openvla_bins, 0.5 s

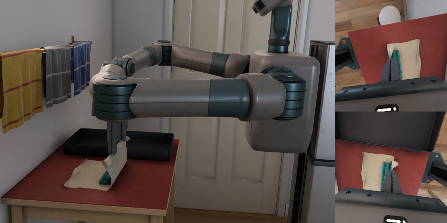R -168 95 1396, -4 97 23, 99 6 -9, 2. L -183 129 1253, -4 97 23, -99 -6 10, 2. Base. Camera 539, 3 -97 -23

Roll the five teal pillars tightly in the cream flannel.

111 132 131 128 128 128 3 111 132 131 128 128 128 3 128 128 128
